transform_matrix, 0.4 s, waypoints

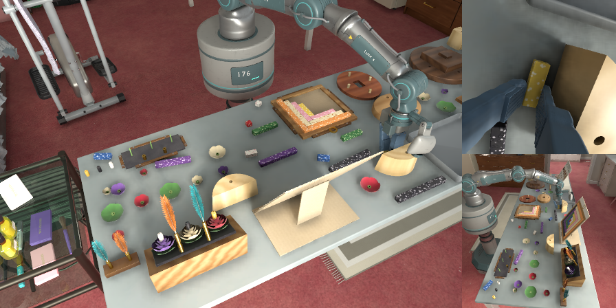R 772 280 16, 13 1 -99, 99 9 13, 18. Base. Camera 1384 -395 860, -67 15 -73, 27 96 -5
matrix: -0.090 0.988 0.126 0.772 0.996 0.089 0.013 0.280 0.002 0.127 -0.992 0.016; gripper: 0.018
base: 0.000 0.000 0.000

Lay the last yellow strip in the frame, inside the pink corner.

matrix: -0.133 0.983 0.128 0.767 0.991 0.131 0.021 0.278 0.004 0.130 -0.992 0.088; gripper: 0.012
